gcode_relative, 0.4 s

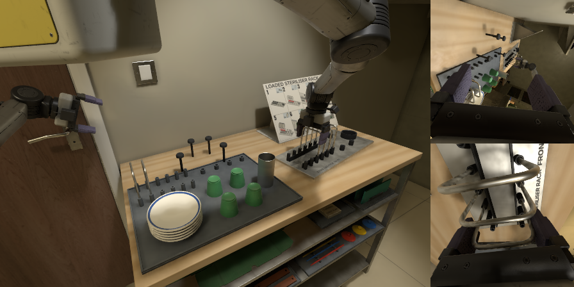R 538 -491 112, 0 1 -100, -66 -75 -1, 85. L 277 248 266, 65 -61 -45, 24 -39 89, 94. Base. Camera -270 -334 474, 86 25 -45, 25 -97 -6

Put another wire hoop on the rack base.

T1 G91 G1 X0.4 Y0.1 Z-3.2 A0.0 B0.0 C0.0 S94.0
